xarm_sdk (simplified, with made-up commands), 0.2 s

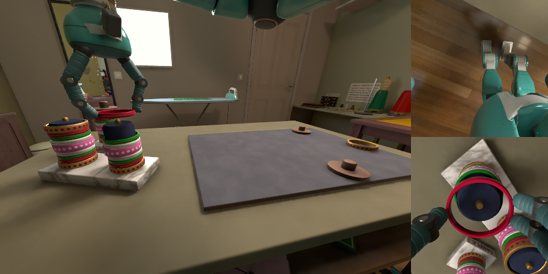R 505 -58 157, 0 2 -100, -25 97 2, 62, tips 0 -40 146, 12 40 146, -12 39 147. L 328 179 304, 0 0 -100, 0 -100 0, 126, tips 0 75 145, 12 -74 147, -12 -74 147. Base. Head -34 20. Camera 181 -52 193, 78 -53 -34, -56 -83 0
right.set_servo_cartesian([504.5, -58.3, 156.7, 179.0, 0.0, -165.8])
right.set_gripper_position(419)
right.move_thumb(0.0, -40.1, 145.8)
right.move_index(11.5, 39.6, 146.5)
right.move_middle(-11.5, 38.8, 146.8)
left.set_servo_cartesian([327.5, 179.3, 304.0, -179.9, 0.1, 0.0])
left.set_gripper_position(850)
left.move_thumb(0.0, 75.1, 145.4)
left.move_index(11.5, -74.0, 146.6)
left.move_middle(-11.5, -74.0, 146.6)
base.move(0.0, 0.0, 0.0)
head.move(-34.1, 20.1)

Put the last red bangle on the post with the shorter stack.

right.set_servo_cartesian([506.7, -58.6, 141.7, 179.0, 0.0, -165.8])
right.set_gripper_position(400)
right.move_thumb(0.0, -38.6, 145.7)
right.move_index(11.5, 38.1, 146.4)
right.move_middle(-11.5, 37.8, 146.7)
left.set_servo_cartesian([327.6, 179.2, 303.9, -179.9, 0.1, 0.0])
head.move(-33.9, 20.0)
